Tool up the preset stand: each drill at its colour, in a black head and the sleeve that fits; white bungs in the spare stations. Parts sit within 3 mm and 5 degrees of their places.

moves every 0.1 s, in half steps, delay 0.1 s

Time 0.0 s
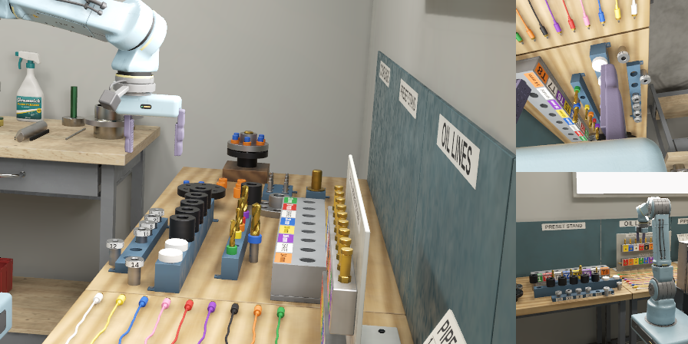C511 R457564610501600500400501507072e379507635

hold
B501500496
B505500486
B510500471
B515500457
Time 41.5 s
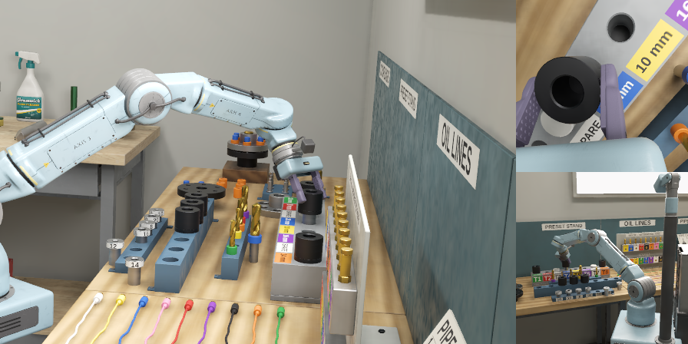C511 R538608713538582457425501434054e450552694

R499514501
R499500501
hold
R499496501
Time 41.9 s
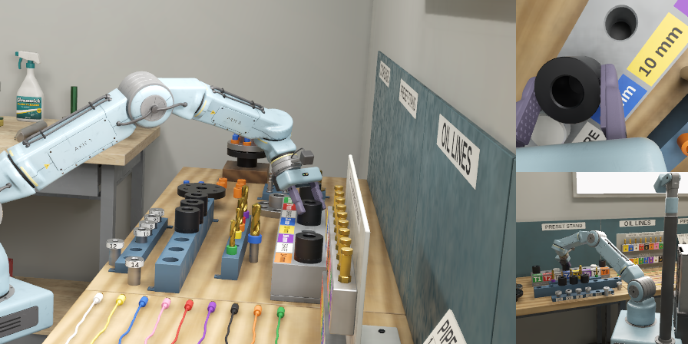C511 R538612713538582457425501434054e450552694

hold
R500500500500500500510
R500500500500500500509
hold
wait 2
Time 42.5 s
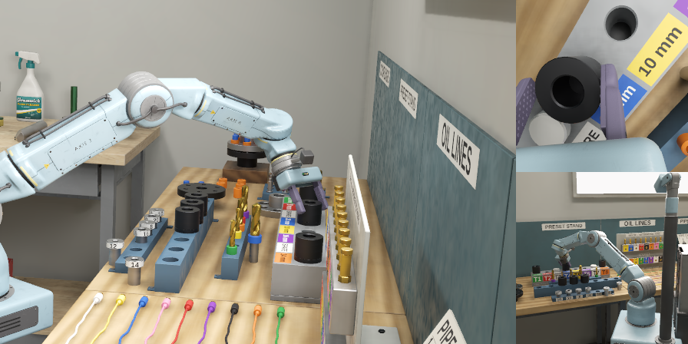C511 R538612713538582457425501434063e450552694

R497498497
R494490497
R496474498
R492460500
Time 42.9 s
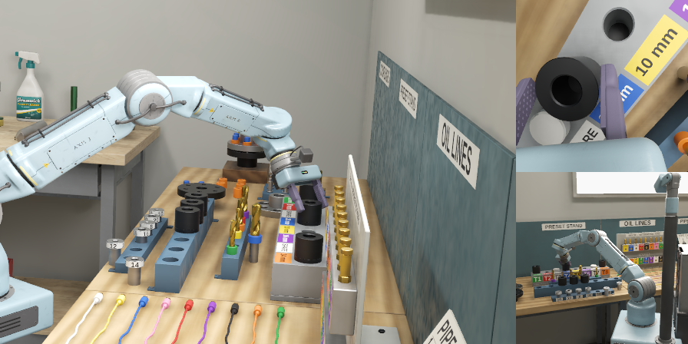C511 R537609713538582457425501434063e449551693

R469446502
R443436503e457440483
R418450505
R404472505500500500503
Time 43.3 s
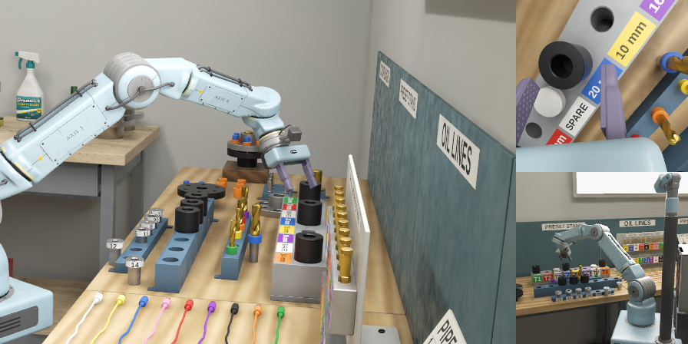C511 R526598713538582457425501434063e440539690

R392486507500500500503
R391496508
R392502507
R395506507
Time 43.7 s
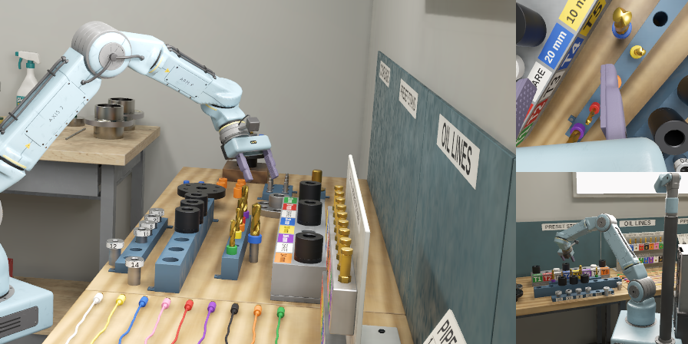C511 R502596715539582457425501434066e425525687

R394512506
R395518507e449470490
R399530506e461478493
R412540505
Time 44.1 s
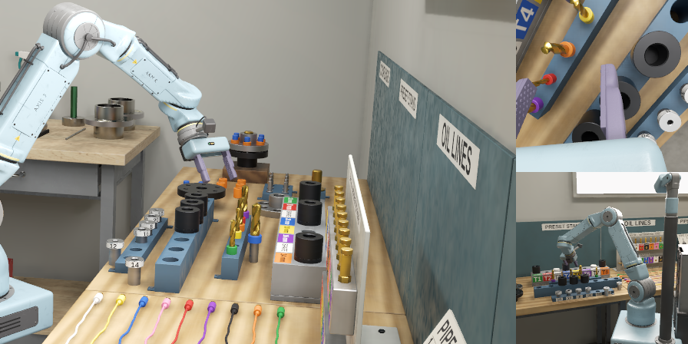C511 R479600716538582457425501434066e413518685

R440542506
R470538503
R492524500
hold
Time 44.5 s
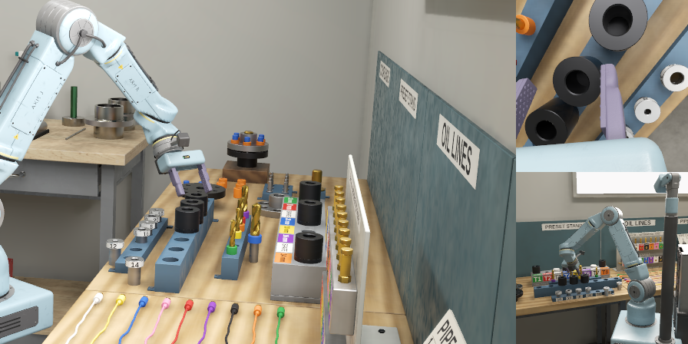C511 R471608717538582457425501434066e412518686

hold
R500500500
R500502500500500500497
R501506501
R503514503
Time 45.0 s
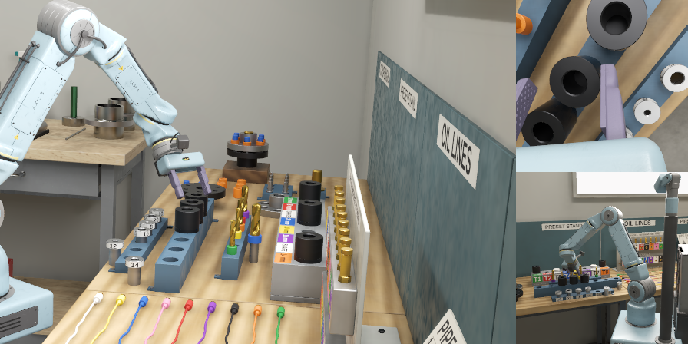C511 R471609717538582457424501434063e413518687

R503532503
R503544503
R503534503
R503516503
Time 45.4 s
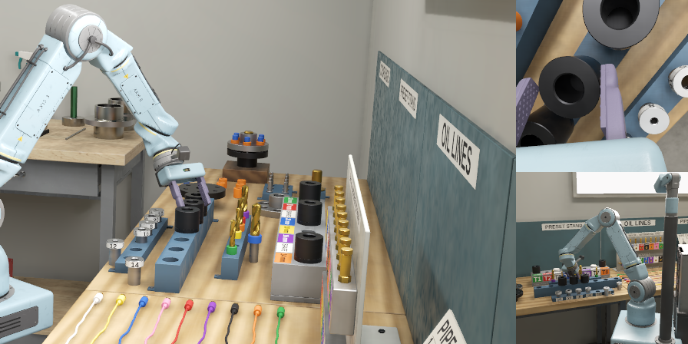C511 R472616718538582457424501435063e417521689

R503504503500500500500
hold
hold
R501500501500500500460
R501500501500500500460
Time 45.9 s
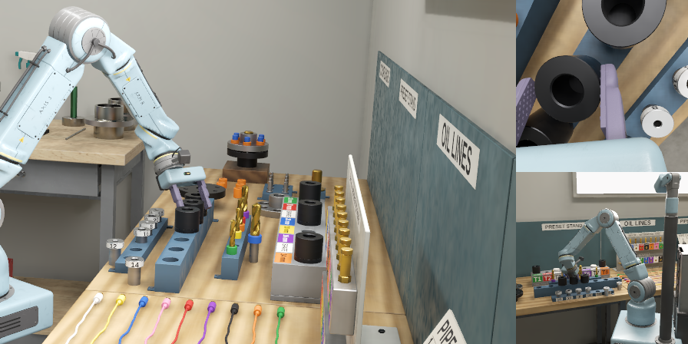C511 R472617718538582457424500435063e417521690

R501500501500500500460
R500500500500500500460
R500500500500500500490
R500500500500500500490
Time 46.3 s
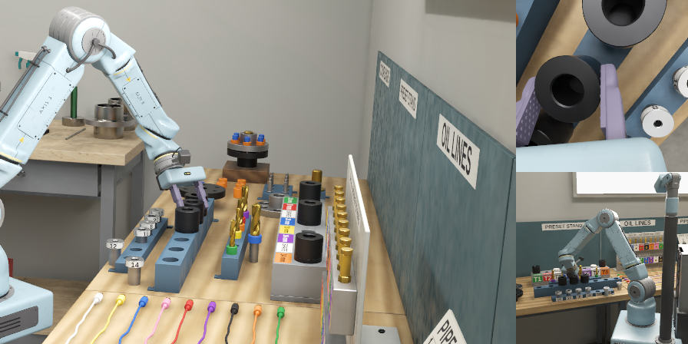C511 R472617718538582457424500435054e417521690

R500496500500500500490
R500482500
R500460500
R500426500
